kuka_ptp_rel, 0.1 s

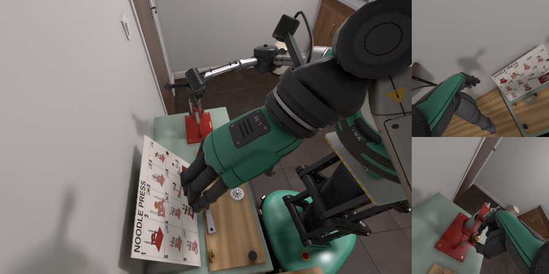R joints 73 54 -63 85 41 -114 110, 534 -425 237, 1 -1 -100, -4 -100 1, 11, tips 8 28 123, 16 65 125, 6 43 73, -10 40 64, -22 39 57. L joints 107 33 -51 88 67 -112 43, 513 155 561, 0 0 -100, -100 0 0, 96, tips 15 12 123, 21 -106 124, 4 -106 125, -13 -107 122, -28 -104 102. Torso joints 289. Base. Camera 553 306 837, -4 -66 -75, -98 17 -9

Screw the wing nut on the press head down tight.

R: PTP_REL {A1 -0.31, A2 1.57, A3 0.05, A4 2.13, A5 -0.03, A6 2.07, A7 -2.69}
R: GRIP(15.4)
L: PTP_REL {A1 -0.01, A2 -0.04, A3 -0.03, A4 -0.09, A5 -0.03, A6 0.04, A7 -0.04}
